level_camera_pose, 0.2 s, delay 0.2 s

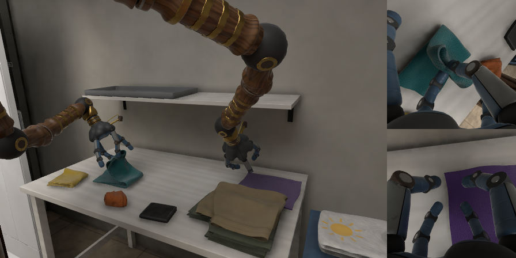R 223 451 1111, 39 74 54, 27 47 -84, 60, tips 0 -40 179, 40 0 179, 0 40 179, -40 0 179. L -376 420 1163, 53 83 -19, 78 -56 -27, 4, tips 0 3 178, 115 0 177, 1 -20 176, -115 0 177. Base. Camera 545, -1 25 97, 100 3 0
R556613528539574554527547416060t500500500i500500500m500500500r500500500 L406605541553583481578444473004t500500500i500500500m500500500r500500500 B500500500

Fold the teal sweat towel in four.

Rm500499500 L399610543558579480575438475000t500488492i501500500m499516492
